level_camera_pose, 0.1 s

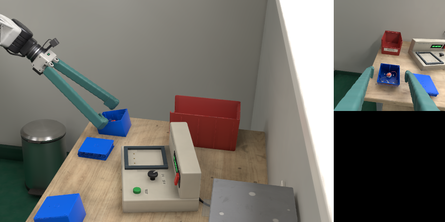R -179 800 1632, 78 62 -12, -15 0 -99, 141. Camera 865, 2 43 90, 100 -4 0
R455700658578562488485500401141

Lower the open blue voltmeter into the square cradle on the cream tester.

R460704657577562489486500401101
